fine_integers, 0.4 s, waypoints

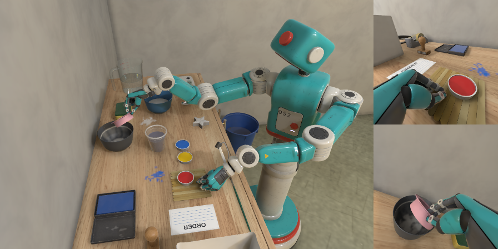R 490 -430 134, 50 0 -87, 39 -89 22, 0, tips 10 27 81, 16 35 83, 4 36 82, -7 28 37, -14 27 34. L 519 -122 20, 13 -74 -66, -98 -18 0, 0, tips 10 -26 82, 11 -34 83, 4 -29 49, -6 -27 43, -14 -25 39. Camera 944 151 618, -64 -48 -60, -60 80 -1
48991,-43047,13410,28455,6763,7636,0,964,2678,8145,1558,3486,8256,416,3552,8199,-707,2822,3684,-1431,2743,3402,51851,-12238,2048,18890,-15701,8566,0,1000,-2554,8233,1142,-3361,8286,404,-2853,4898,-628,-2664,4347,-1369,-2545,3895

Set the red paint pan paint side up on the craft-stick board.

51652,-44401,10097,28462,6723,7625,77,1414,5507,6335,1160,1622,7148,327,2183,7241,-720,2831,3651,-1397,2749,3417,50309,-11317,7494,18851,-15674,8619,4001,983,550,8158,971,-6686,8232,402,-2855,4908,-633,-2665,4361,-1349,-2547,3896
